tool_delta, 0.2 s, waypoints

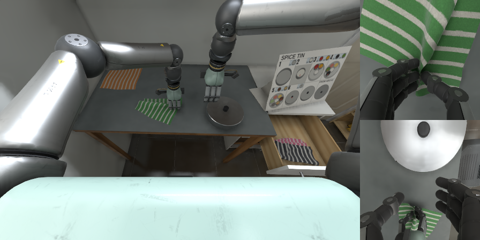R 140 431 416, 0 100 1, 0 1 -100, 52, tips 0 -36 145, 23 34 147, 0 34 146, -23 34 147. L -32 569 454, 0 100 -3, -4 3 100, 0, tips 0 10 145, 23 -9 147, 0 -8 145, -23 -9 147. Base. Head 0 58. Camera 1373, 0 85 53, 100 0 0

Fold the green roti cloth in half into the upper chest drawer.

R500500500500500500501t500500500i500500500m500500500r500500500 L500500503501500500499t500496499i500500500m500505498r500500500 B500500500 E501500
